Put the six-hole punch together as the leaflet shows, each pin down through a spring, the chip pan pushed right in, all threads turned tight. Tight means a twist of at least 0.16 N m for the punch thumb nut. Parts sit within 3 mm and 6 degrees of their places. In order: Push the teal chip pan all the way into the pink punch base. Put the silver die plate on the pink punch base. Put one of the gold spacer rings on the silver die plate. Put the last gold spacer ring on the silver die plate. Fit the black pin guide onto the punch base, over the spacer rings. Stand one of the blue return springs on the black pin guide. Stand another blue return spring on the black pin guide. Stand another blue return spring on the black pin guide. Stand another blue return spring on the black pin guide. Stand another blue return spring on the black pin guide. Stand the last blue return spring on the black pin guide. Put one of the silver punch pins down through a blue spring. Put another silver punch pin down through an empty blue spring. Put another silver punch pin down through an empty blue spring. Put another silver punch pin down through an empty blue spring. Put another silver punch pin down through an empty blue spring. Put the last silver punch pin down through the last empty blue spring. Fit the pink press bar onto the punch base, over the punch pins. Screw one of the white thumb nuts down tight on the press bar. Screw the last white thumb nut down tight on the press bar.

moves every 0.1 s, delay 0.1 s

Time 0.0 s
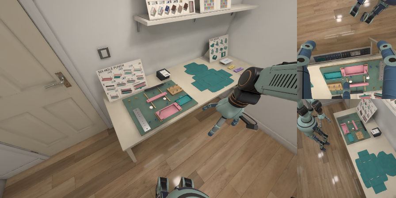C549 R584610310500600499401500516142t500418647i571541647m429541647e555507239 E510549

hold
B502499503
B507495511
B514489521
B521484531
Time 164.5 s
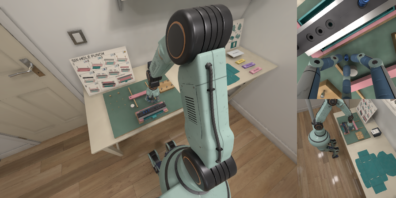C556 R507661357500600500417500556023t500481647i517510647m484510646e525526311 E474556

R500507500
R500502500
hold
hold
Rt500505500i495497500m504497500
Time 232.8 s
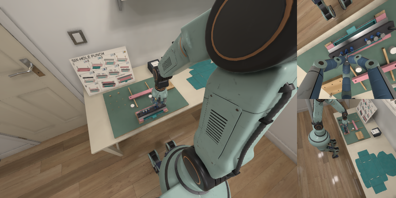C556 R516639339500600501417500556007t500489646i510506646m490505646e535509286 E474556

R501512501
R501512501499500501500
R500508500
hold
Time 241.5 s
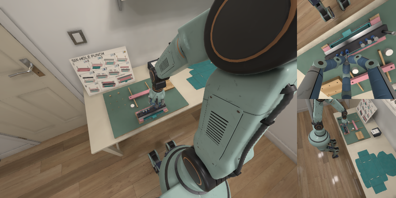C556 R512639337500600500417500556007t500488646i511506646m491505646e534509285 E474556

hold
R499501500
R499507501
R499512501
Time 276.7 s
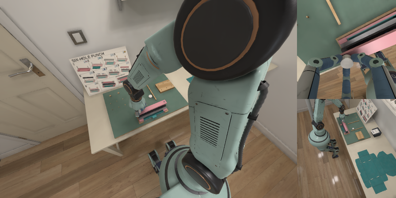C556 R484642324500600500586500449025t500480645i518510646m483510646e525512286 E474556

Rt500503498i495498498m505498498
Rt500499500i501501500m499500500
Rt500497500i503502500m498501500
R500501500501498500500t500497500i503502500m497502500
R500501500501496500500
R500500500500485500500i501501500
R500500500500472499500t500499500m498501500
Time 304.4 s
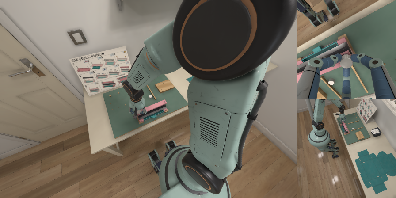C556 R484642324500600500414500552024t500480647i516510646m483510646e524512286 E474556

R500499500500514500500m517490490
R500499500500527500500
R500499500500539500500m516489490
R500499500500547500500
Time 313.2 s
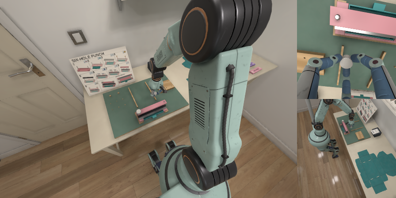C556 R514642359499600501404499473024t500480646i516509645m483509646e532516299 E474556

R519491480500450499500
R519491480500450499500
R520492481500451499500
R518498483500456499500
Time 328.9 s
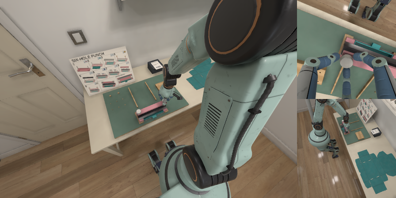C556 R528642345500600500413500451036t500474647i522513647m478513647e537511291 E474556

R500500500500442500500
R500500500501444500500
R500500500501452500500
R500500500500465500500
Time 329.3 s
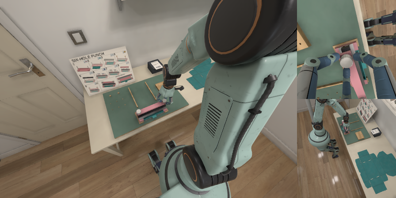C556 R528642345500600500476500403036t500474647i522513647m478513647e537511291 E474556

R500500500500481500500
R500500500500494500500
hold
hold
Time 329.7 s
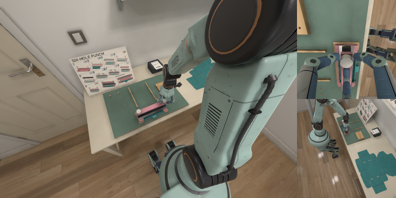C556 R528642345500600500493500400036t500474647i522513647m478513647e537511291 E474556

Rt500506500i496497500m504497500
hold
R500500500500501500500t500506500i496497500m504497500
Rt500501500i496498500m504498500
R501500500500501500500t500502499i499500500m501499500
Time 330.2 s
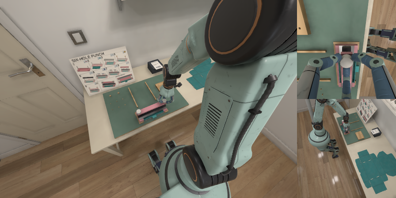C556 R528642345500600500493500400027t500479648i519510647m481511647e537511291 E474556

R500500500500504500500t500508496i492496496m508495496
R500500500500514500500t500514494i486492492m515491492
R500500500500527500500t500515493i484491491m517490490
R500499500500542500500t500514494
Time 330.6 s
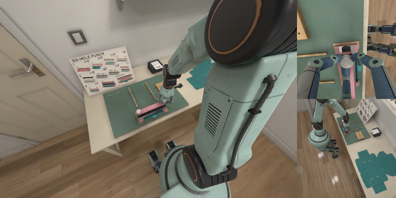C556 R528642345500600500471500404024t500481646i517509646m482510646e537511291 E474556

R500499500500553500500i484492492
R500499500500558500500t500515493i482491490m518489490
R500499500500559501500
R500499500500559501500
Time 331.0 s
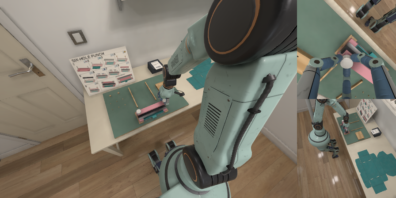C556 R528642345500600500409500458023t500481646i517509646m483511646e537511291 E474556

R500499500500559500500i481491490
R500499500499558500500
R500499500500558500500
R500499501500558500500
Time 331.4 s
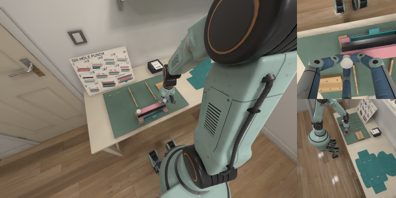C556 R528642344500600499411501545023t500482646i517509646m483511646e537511291 E474556

R500499501500558500500
R500499501500559500500
R501499501500559500500
R501499501500559500500
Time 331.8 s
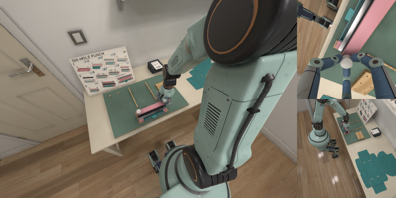C556 R528642345500600499479501598023t500481646i518509646m483511646e537511291 E474556

R501499501500559500500
R501499500500558500500
R501499500500559500500
R501499500500559500500i480493490m517488490
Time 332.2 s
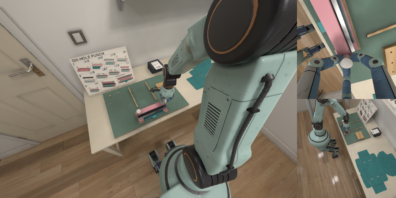C556 R528642345500600499563501578023t500481646i518509646m483510646e537511291 E474556

R501499500500558500500
R501499500500558500500
R501499500500559500500
R501499499500558500500
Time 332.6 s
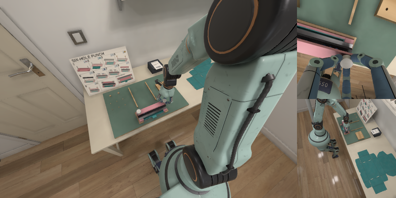C556 R528642345499600500600501500023t500481646i517510646m482510646e537511291 E474556

R501499499499558500500
R501499499499560500500
R501499499499557500500
R501499499500547500500
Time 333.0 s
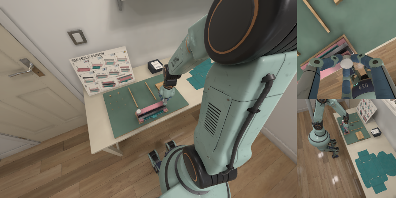C556 R528642345499600500564500423023t500481646i516510646m482510646e537511291 E474556

R500499499500535499500
R500498499499520500500
hold
R500499499500501500500
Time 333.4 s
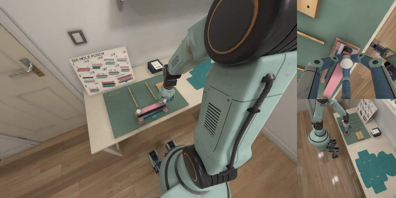C556 R528642345500600500535500406023t500481646i516510646m482510646e537511291 E474556

Ri482491490m520489488
hold
Rt500511495i486493493m515492492
R500498499500499500500t500504499i495498498m505497498
Rt500499500i501501500m499500500
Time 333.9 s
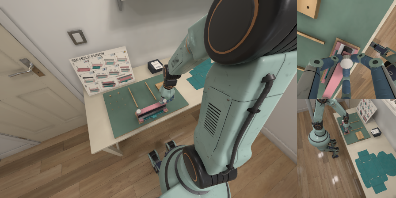C556 R528642345500600500535500406024t500481647i517510646m481510647e537511291 E474556

R500499499500499500500t500497500i502502500m497501500
Rt500496500i504502500m496502500
R500500500500499500500
R500500500500496500500i502501500m499501500
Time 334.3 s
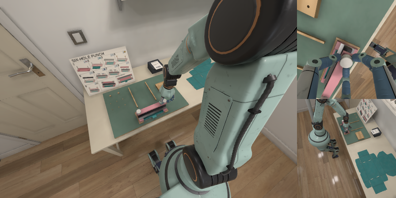C556 R528642345500600500536500407033t500476647i520512646m478511647e537511291 E474556

R500500500500485500500t500498499m500501500
R500500500500472500500i501501500
R500500500500458500500t500499500
R500500500500447500500
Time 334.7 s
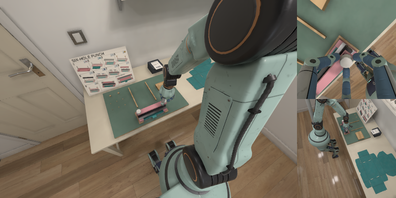C556 R528642345500600500570500429035t500474646i522513646m478512647e537511291 E474556

R500500500500442500500
R500500500500441500500
R500500500500441500500
R500500501500441500500
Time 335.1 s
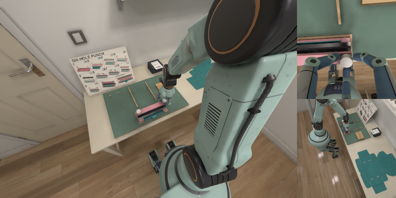C556 R528642345500600499600500509035t500474647i522513646m478512647e537511291 E474556

R500500501500442500500
R500500500500442500500
R500500500500442500500
R500500500500441501500
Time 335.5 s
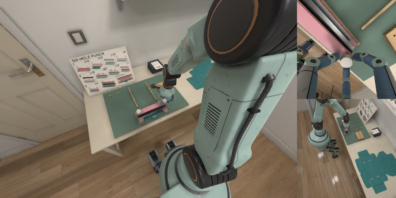C556 R528642345500600499555500583035t500474647i522513646m478512647e537511291 E474556

R500500500500441501500
R500500500501442500500
R500500500501441500500
R500500500500442500500
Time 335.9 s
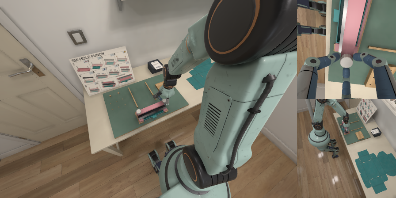C556 R528642345500600500470500595035t500474647i522513646m478512647e537511291 E474556

R500500500500441499500
R500500500500441499500
R500500500500441500500
R500500500500442500500
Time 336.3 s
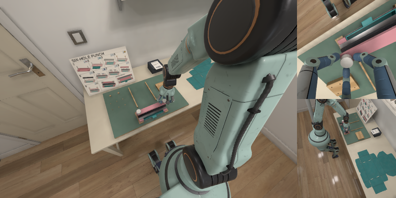C556 R528642345500600500407500536035t500474647i522513646m478512647e537511291 E474556

R500500500500441500500
R500500500500441500500
R500500500500442500500
R500500500501441500500
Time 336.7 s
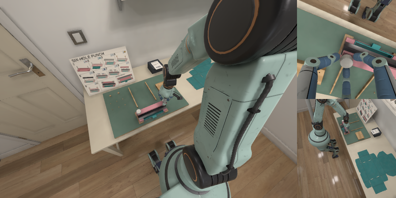C556 R528642345500600499413500450035t500474647i522513646m478512647e537511291 E474556

R500500500501441500500
R500500500500444500500
R500500500500453500500
R500500500500465500500
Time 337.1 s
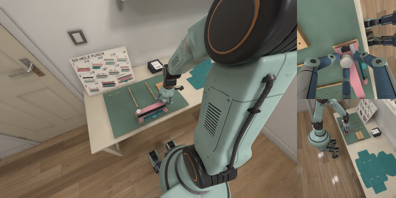C556 R528642345500600500478500402035t500474647i522513646m478512647e537511291 E474556

R500500500500480500500
hold
hold
hold
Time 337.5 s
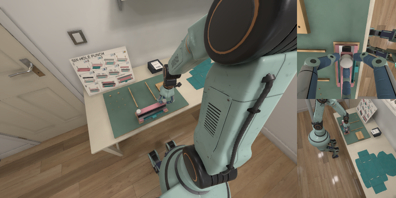C556 R528642345500600500495500400035t500474647i522513646m478512647e537511291 E474556

Rt500505500i497498501m505498500
R500500500500501500500
Rt500505500i496497500m505497500
R500500500500501500500t500505500i495497500m501499500
Rt500500499i495497499
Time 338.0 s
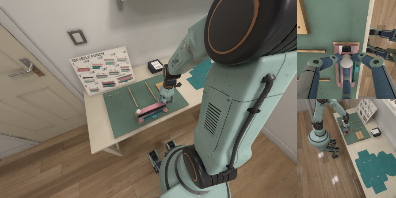C556 R528642345500600500494500400027t500479647i518511647m481511647e537511291 E474556

R501500500500503500500t500504498i496497498m506497497
R500500500500515500500t500510496i490494494m513492494
R500500500500528500500t500513495i487493493m516490492
R500499500500542500500i486493493
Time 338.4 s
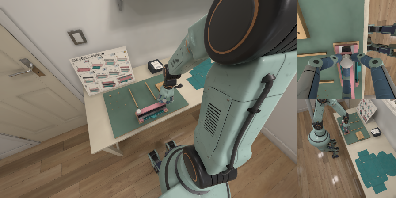C556 R528642345500600500472500404024t500481647i518509647m483511647e537511291 E474556

R500499499500553500500t500511495
R500499499500557500500t500512495i484492492m516490492
R500499500499559500500t500514493i482491490m518489490
R500499500499559500500t500515493i480491489m519488489
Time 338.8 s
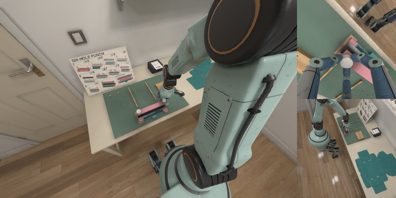C556 R528642345500600500409500458024t500481646i518509647m483510647e537511291 E474556

R500499500500559500500
R500499500500558500500
R500499500499558500500
R500499500499559500500
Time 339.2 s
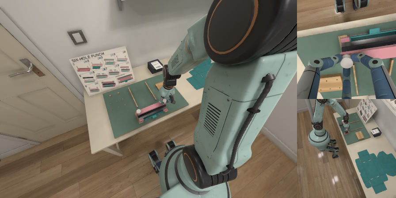C556 R528642345500600500410500544023t500481646i517510647m483510646e537511291 E474556

R500499500500559500500
R500499500500559500500
R500499500500558501500
R500499500500559501500
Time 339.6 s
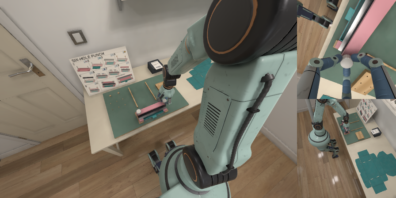C556 R528642345500600500479500598023t500481646i517509647m483510646e537511291 E474556

R500499500500558500500
R500499501500558500500
R501499501500558500500
R501499500500559500500
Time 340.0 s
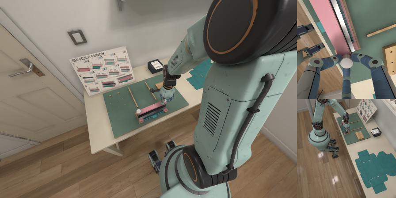C556 R528642345500600499563500578023t500481646i517509646m483510646e537512292 E474556

R501499500500559500500
R501499500500560501500
R501499500500559500500
R501499500500559500500
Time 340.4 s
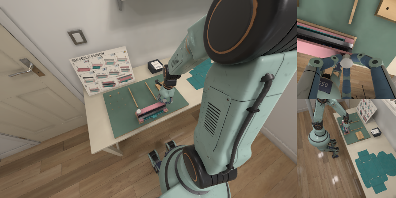C556 R528642345500600499600500499023t500481646i517509646m483510646e537512292 E474556

R501499500500558500500
R501499500500558500500
R501499500500557500500
R501499500500548500500
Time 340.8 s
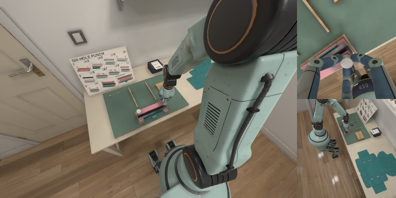C556 R528642345499600500563500423023t500481646i517509646m483510646e537511291 E474556

R501499500500536499500
R501499500500519499500
R501499499500506500500
hold
